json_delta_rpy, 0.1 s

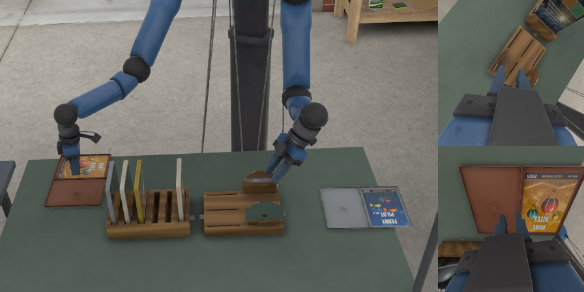R 616 -394 68, 5 -2 -100, -84 -54 -4, 21. L 567 293 206, 33 -43 -84, -66 -74 12, 28. Base. Camera 1765 598 1303, -72 -29 -63, -35 94 -2

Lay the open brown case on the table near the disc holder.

{"right": {"position": {"x": -5.8, "y": -2.3, "z": -9.1}, "rotation": {"roll": 0.2, "pitch": 1.0, "yaw": -3.5}}}
